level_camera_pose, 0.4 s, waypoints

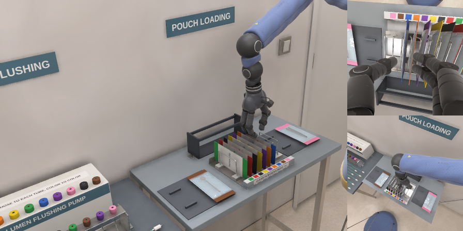R 294 709 1282, 11 99 6, -80 13 -59, 33, tips 0 -29 177, 15 26 178, -15 27 178. Base. Camera 859, -3 44 90, 100 6 0
R573677571511599506420513441033t500500500i500500500m500500500 B500500500

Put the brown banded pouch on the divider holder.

R559676560508600504457507410094t500470500i500531500m500531500
